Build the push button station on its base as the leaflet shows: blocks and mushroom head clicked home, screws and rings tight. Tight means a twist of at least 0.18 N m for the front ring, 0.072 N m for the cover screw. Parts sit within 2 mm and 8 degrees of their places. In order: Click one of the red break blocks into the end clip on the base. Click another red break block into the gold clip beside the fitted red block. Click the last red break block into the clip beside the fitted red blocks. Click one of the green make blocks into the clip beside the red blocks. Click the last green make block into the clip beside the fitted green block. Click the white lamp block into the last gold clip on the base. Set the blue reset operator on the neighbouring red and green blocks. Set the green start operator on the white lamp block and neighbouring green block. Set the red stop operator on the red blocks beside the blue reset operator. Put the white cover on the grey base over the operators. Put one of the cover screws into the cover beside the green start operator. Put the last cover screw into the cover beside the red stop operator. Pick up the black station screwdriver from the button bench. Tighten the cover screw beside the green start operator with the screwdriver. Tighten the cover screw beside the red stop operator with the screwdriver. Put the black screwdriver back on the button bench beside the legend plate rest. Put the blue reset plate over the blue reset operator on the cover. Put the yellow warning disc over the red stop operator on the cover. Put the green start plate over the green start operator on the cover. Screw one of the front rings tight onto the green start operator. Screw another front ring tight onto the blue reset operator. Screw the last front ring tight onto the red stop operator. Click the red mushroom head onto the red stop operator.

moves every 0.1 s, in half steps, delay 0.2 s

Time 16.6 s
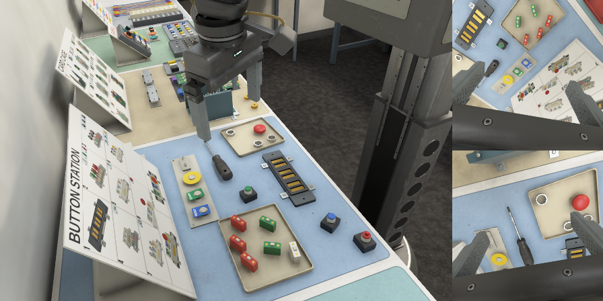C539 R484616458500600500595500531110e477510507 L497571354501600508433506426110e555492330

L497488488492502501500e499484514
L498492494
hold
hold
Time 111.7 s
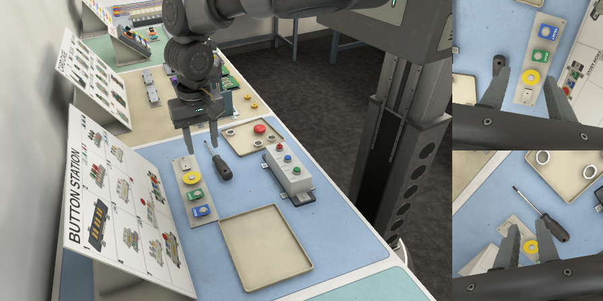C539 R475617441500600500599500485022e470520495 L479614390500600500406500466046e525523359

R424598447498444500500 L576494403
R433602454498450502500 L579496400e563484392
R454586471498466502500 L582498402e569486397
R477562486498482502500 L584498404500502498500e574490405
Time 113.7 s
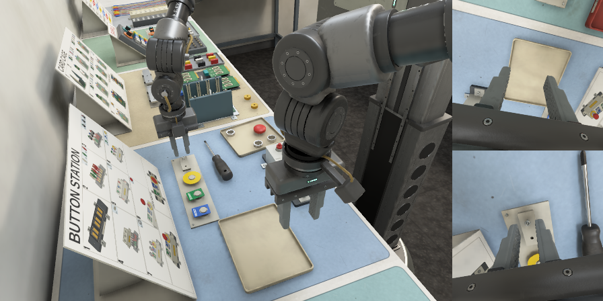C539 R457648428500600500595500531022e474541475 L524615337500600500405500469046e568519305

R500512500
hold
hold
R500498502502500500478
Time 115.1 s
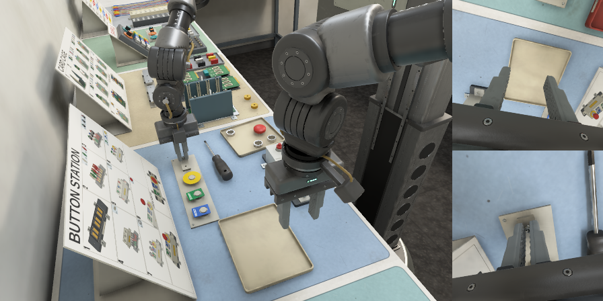C539 R457652428500600500595500531008e475545474 L524615337500600500405500469046e568519305

R504462500500504500500
R518438501500526500500
R540428501500552500500
R560440500500580500500e490468527
R574462501500600500500e494492522
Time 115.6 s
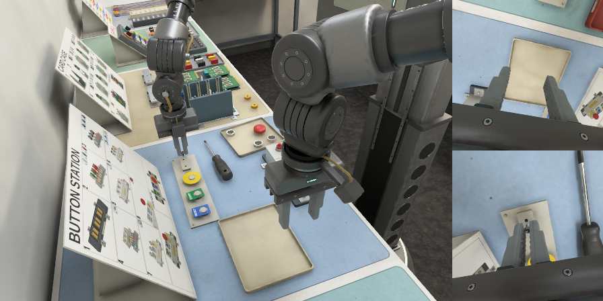C539 R458645428500600500597500525008e473540476 L524615337500600500405500469046e568519305

R580482501502612500500
R580490499502614498500
R580496499500614498500
R580498501500612500500
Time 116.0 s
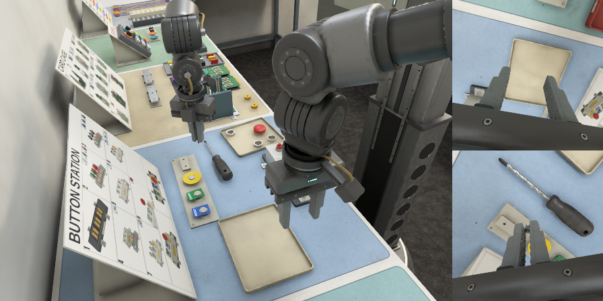C539 R472636428499600500592501460008e472537482 L524615337500600500405500468046e568519305

R582500500500612500500e505510484
R580500499500610500500e506498474
R580500501502612500500e508492467
R580502501502612498500e511494461
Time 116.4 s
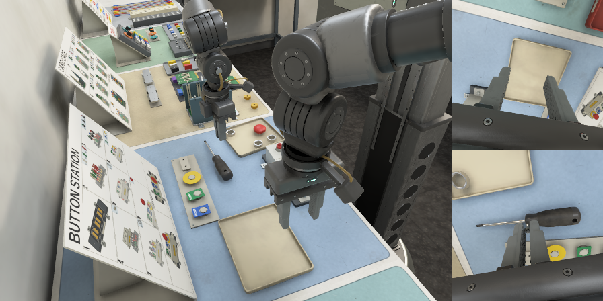C539 R489635428500600500537500407008e472543481 L524615337500600500405500469046e568519305

R580504499500614500500e515492453
R580506499500614500500e518492447
R580512501500612500500e521506448
R578518501500608498500e523524454
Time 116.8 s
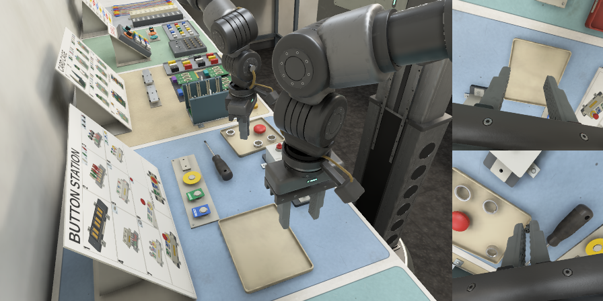C539 R505636428500600500459500409008e474541473 L524615337500600500405500468046e568519305

R562528502500584498500
R538534501500554500500
R516532501500526500500
R506526502
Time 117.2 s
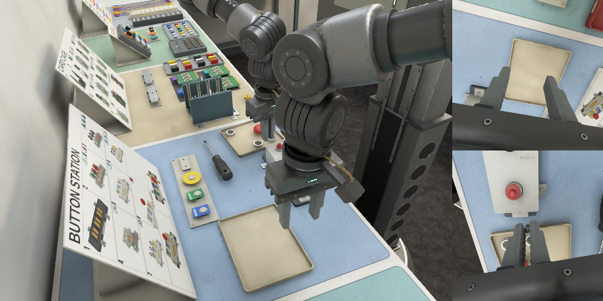C539 R519638428500600500412500453008e479545464 L524615337500600500405500469046e568519305

R500520500500502500500
R500520500
R500518500
R500518500
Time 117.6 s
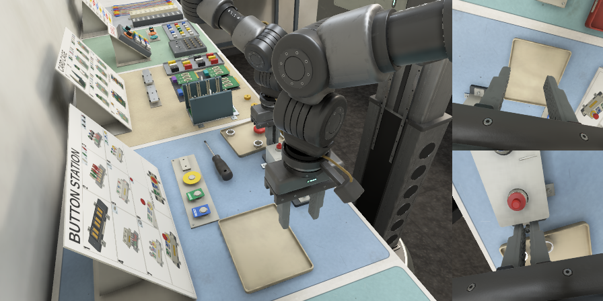C539 R523645429500600500405500469008e480551463 L524615337500600500405500469046e568519305

R500512500
hold
hold
hold
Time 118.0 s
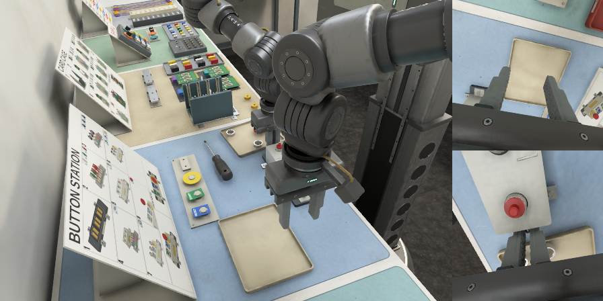C539 R523648428500600500405500469008e481553464 L524615337500600500405500469046e568519305

R500500500
R500502502
R500508502
R500510502
R500512500
R500512500
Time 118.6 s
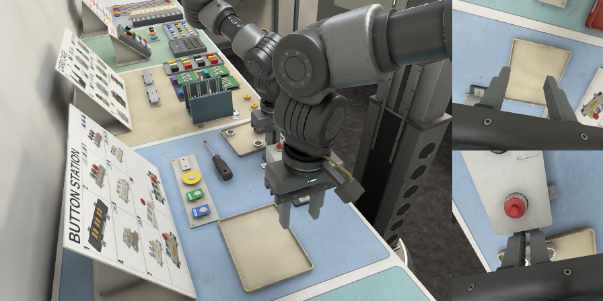C539 R523649429500600500405500469008e481554464 L524615337500600500405500468046e568519305

R500512500
R500500500
hold
hold
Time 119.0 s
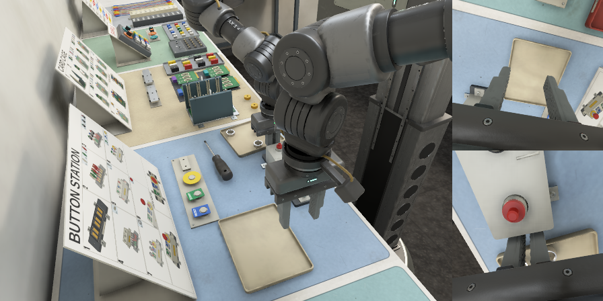C539 R523651429500600500405500469008e481555464 L524615337500600500405500469046e568519305

hold
hold
hold
hold
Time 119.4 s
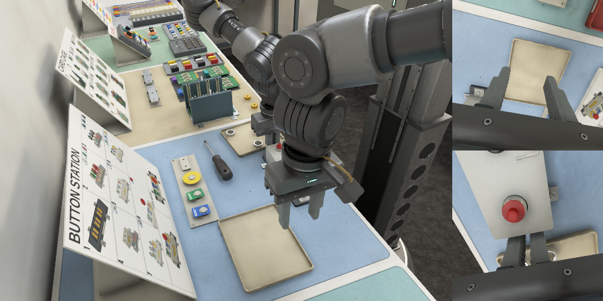C539 R523651429500600500405500469008e481555464 L524615337500600500405500469046e568519305

hold
R500504500
R500506500
R500500500
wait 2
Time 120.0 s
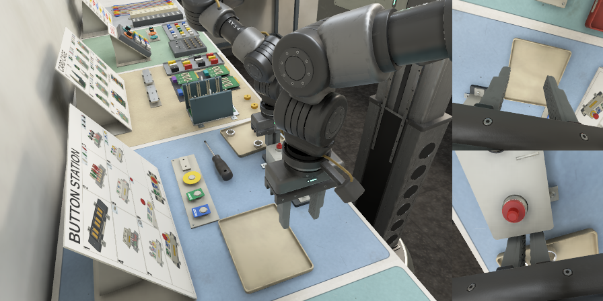C539 R523651429500600500405500469008e481555464 L524615337500600500405500469046e568519305

hold
hold
hold
hold
R500498500
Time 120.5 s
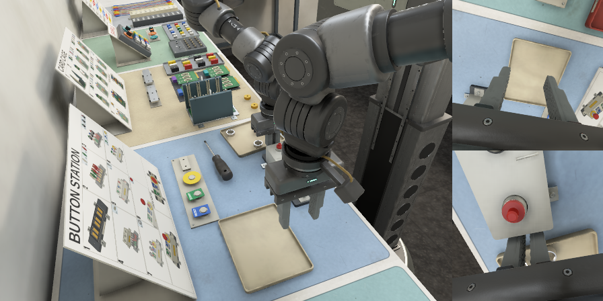C539 R523651429500600500405500469008e481555464 L524615337500600500405500469046e568519305

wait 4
R500502500
hold
R500504502
hold
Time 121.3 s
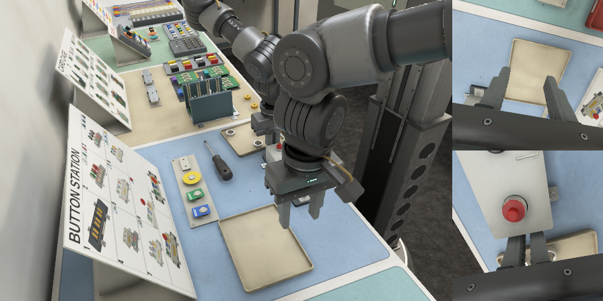C539 R523651429500600500405500469008e481555464 L524615337500600500405500469046e568519305

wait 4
R498502502
R500502502
R502504504
R502502502500500500500
R502502500
hold
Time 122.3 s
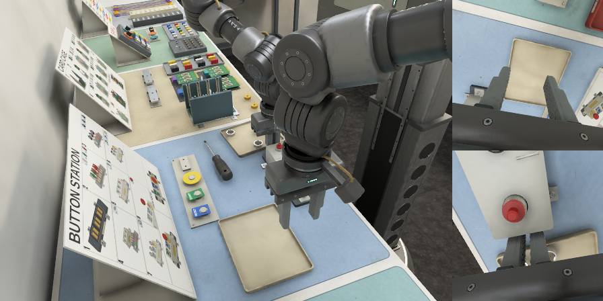C539 R523651429500600500405500469008e481556464 L524615337500600500405500469046e568519305

R500504498
R498502496
hold
hold
R498502500
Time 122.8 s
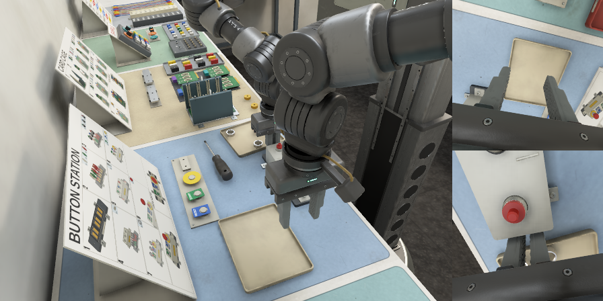C539 R522651428500600500405500469008e481556464 L524615337500600500405500469046e568519305

R498502502
hold
R498502502
R500504500
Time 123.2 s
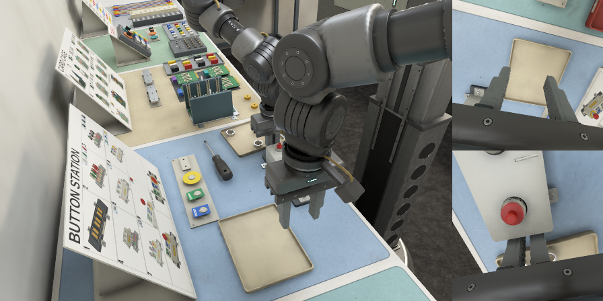C539 R522651428500600500405500469008e481556464 L524615337500600500405500469046e568519305

R498504500
R498504500500500500500
R500504500
hold
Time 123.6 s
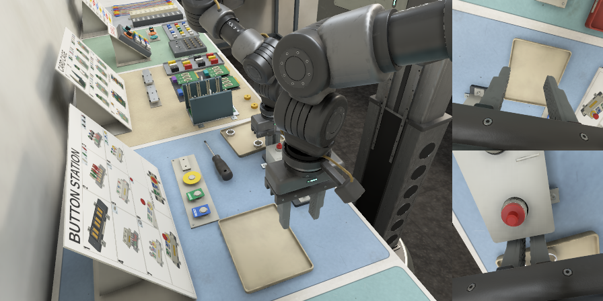C539 R523652428500600500405500469008e481556464 L524615337500600500405500468046e568519305

hold
hold
hold
R500502500
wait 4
R500502502
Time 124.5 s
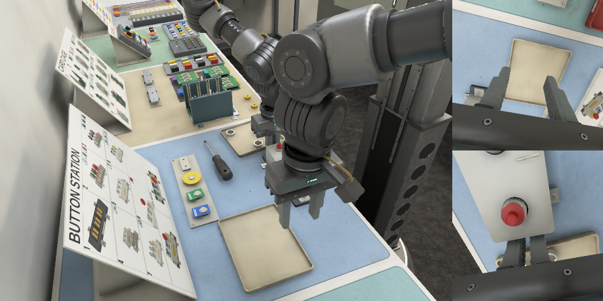C539 R523652428500600500405500469008e481556464 L524615337500600500405500469046e568519305

hold
R502502498
hold
R500502500
R498502498
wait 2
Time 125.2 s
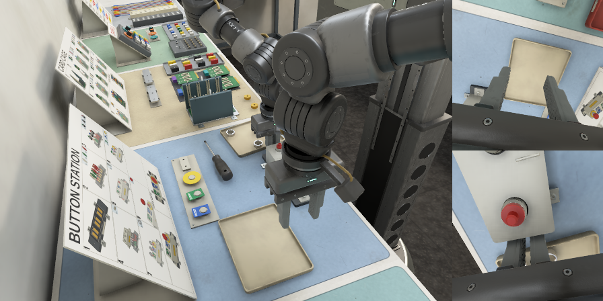C539 R523652428500600500405500469008e481556464 L524615337500600500405500469046e568519305

R498502500
R496502502
hold
R498504502
R500502504500500500500
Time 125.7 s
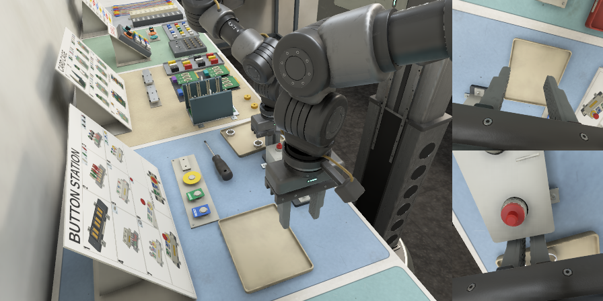C539 R523652428501600500405501469008e481556465 L524615337500600500405500469046e568519305

hold
R500504504
R502504504
R504502502
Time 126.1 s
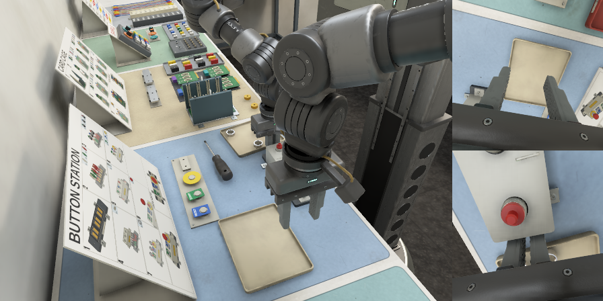C539 R523652428501600499405501469008e481557465 L524615337500600500405500468046e568519305

hold
R506502502
R506504500
R506502498
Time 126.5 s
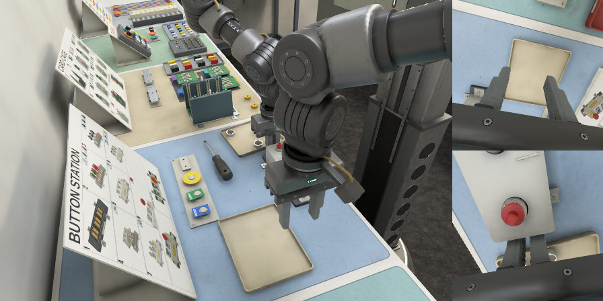C539 R523652428500600500405500469008e481557465 L524615337500600500405500468046e568519305

R506502496
R504502496
R500500500500500500500
hold
